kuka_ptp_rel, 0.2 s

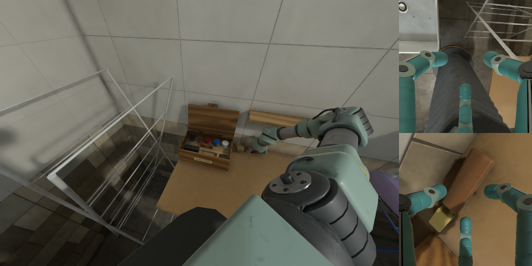R joints 37 88 -85 87 -137 33 65, 324 -693 51, 30 -32 -90, -67 60 -44, 57, tips 0 -36 146, 31 18 146, -31 18 147. L joints 146 65 -102 129 -103 123 2, 332 298 516, 26 0 -97, 91 -34 24, 55, tips 0 35 147, 30 -18 147, -31 -18 147. Torso joints 497. Base. Head -38 42. Camera 90 -53 719, 58 -46 -67, -61 -79 0

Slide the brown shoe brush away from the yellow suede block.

R: PTP_REL {A1 0.03, A2 -0.21, A3 0.03, A4 -0.43, A5 0.38, A6 -0.11, A7 -0.40}
R: GRIP(56.3)
L: GRIP(55.0)
